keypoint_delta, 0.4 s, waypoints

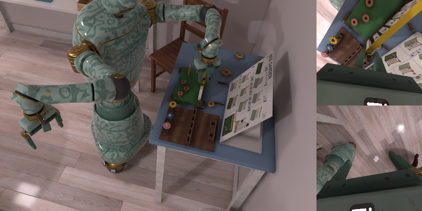R -387 811 546, 0 100 0, -59 0 -81, 110. L 237 866 910, -1 100 0, 95 1 30, 26. Base. Camera 1038, 2 76 65, 100 -3 0

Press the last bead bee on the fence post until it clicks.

R499500501501499499501499499 L500476498508500502492500498 B500500500
